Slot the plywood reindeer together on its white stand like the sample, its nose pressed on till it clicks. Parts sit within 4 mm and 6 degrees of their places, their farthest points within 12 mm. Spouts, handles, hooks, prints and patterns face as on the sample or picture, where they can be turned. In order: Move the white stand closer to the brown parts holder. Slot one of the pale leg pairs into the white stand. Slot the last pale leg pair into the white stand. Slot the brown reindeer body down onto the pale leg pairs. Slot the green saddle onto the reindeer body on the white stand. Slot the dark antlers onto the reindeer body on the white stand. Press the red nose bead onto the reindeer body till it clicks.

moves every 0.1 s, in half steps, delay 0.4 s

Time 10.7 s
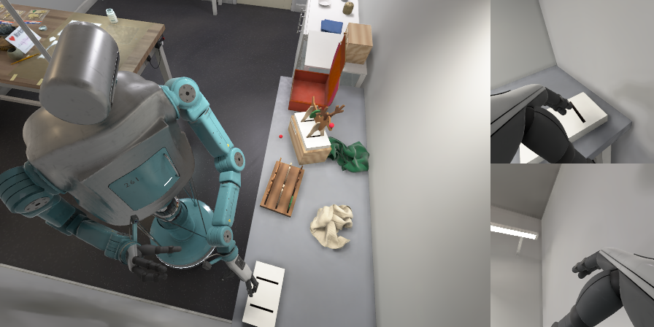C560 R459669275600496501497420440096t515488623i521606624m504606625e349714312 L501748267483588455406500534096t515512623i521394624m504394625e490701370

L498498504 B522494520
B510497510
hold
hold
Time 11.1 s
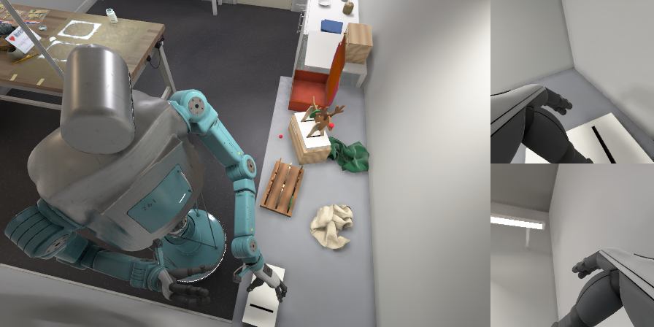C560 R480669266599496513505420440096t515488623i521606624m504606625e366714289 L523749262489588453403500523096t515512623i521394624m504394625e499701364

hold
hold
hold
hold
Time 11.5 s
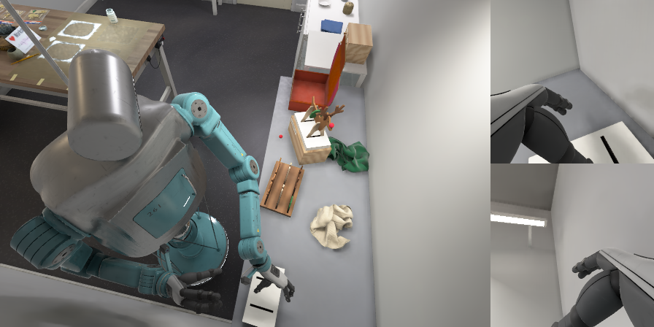C560 R482669266599496515506420441096t515488623i521606624m504606625e368714286 L526748263490588453402500521096t515512623i521394624m504394625e500701363

hold
hold
hold
Lt500502499i500497499m500499500
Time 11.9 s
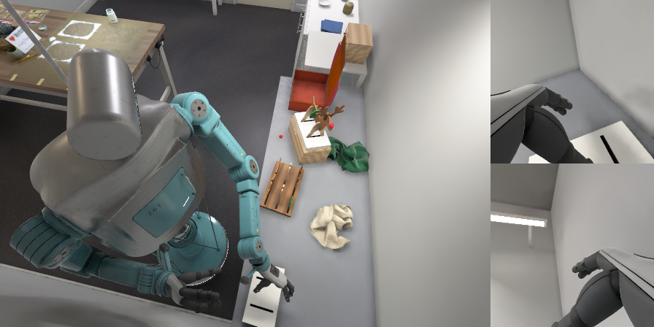C560 R483669265599496515506420441096t515488623i521606624m504606625e368714286 L526748262490588453402500521096t515512623i521394624m504394625e500701363

Lt500509496i500490495m500494497
Lt500516491i500484490m500490493
Lt501519488i500481487m500481487
Lt500516488i500484487m500482487
Lt500509491i500491491m500487490
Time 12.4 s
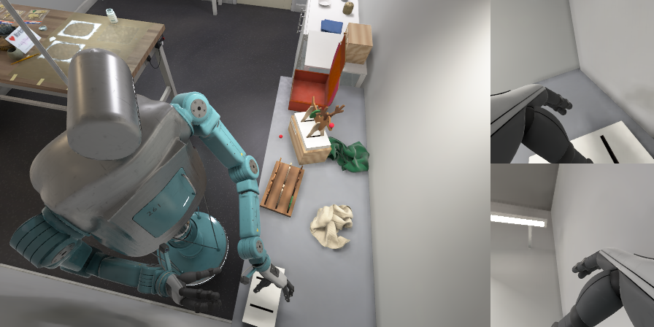C560 R483669265599496515506420441096t515488623i521606624m504606625e368714286 L526748262490588453402500521096t515514622i521393624m504393625e500701363

Li500496495
Lt498501498
Lt500499500i500501501m500501501
L493508504502502499500i500501501m500501501
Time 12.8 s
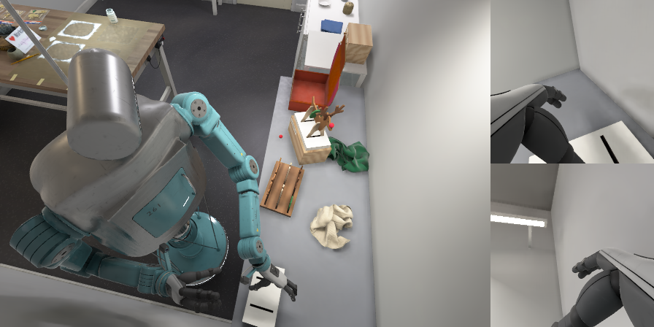C560 R483669265599496515506420441096t515488623i521606624m504606625e368714286 L526748262490588453402500521096t516534610i521373610m504373612e500701363

L484520506504504499500t501495503i500504502m500502501
L475534508509506498500t500498502i500502502m500502502
L470544507512508498500t500497502i500502502m500502501
L478544505509506498500t500493505i500506503m500504501
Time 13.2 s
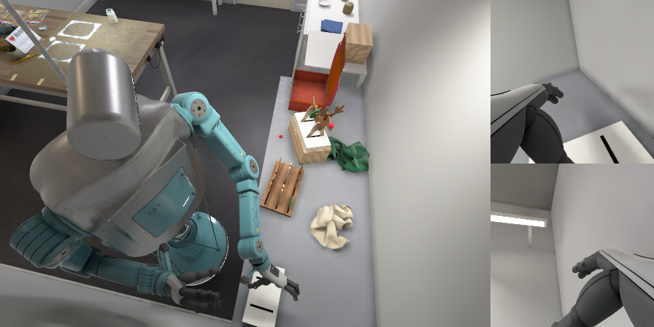C560 R483669265599496515506420441096t515488623i521606624m504606625e368714286 L526748262490588453402500521096t515535607i521371608m504371609e500701364

L491538502506504498500t500502499i500499500m501500500
L497524500t500500501i500501501m500501501
L500510500t500504498i500497499m500498500
hold
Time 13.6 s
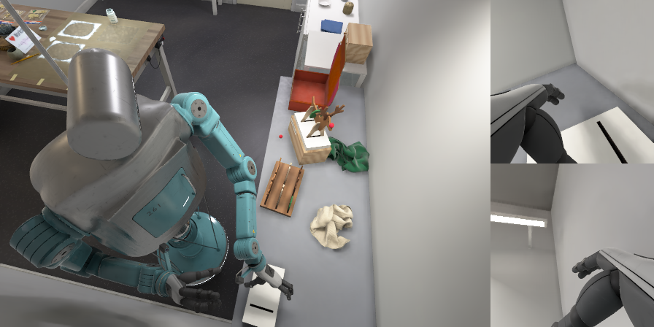C560 R483669265599496515506420441096t515488623i521606624m504606625e368714286 L521756264489591459403500526096t515532609i521374610m504373611e497703363

hold
L506516501t500500501i500501500
L510532499t500497502i500503501m500501500
L507544499t500499501i500501501m500502502
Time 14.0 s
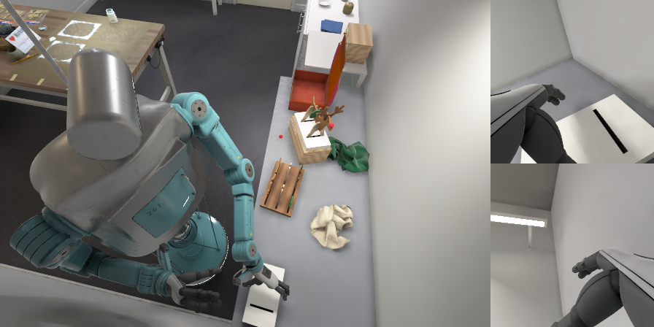C560 R483669265599496515506420441096t515488623i521606624m504606625e368714286 L520761264489591461404500527096t515532610i521374610m504373611e496703362

L502546499t500498501i500501500m500501500
L500542500t500495503i500503502m500502501
L500532500t500491505i500506503m500503501
L500518500
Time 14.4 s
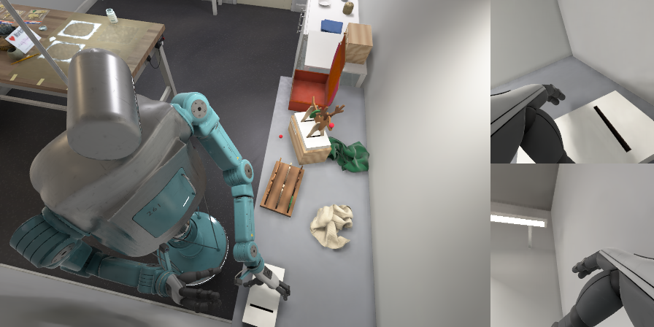C560 R483669265599496515506420441096t515488623i521606624m504606625e368714286 L521766264489591461404500527096t515531611i521376611m504374611e495703360

Lt500504498i500497499m500499501
L503506500t500505497i500499501m500502503
Lm500503504e504498499
L501502502499500498500i500503503m500505504
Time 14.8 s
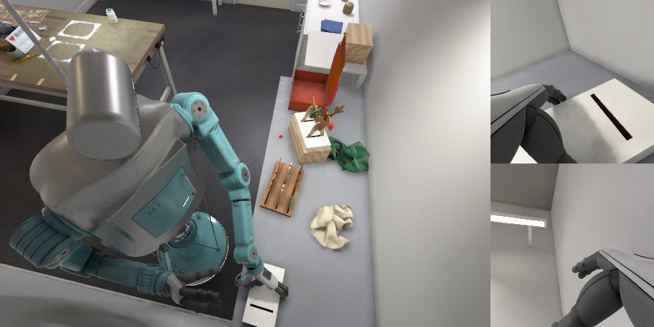C560 R483669265599496515506420441096t515488623i521606624m504606625e368714286 L521773264489591461404499527096t515527614i521381614m504377613e492703357

Li500504503m500505504
Li500504504m500506504
Li500505504m500506504
Li500506504m500507504
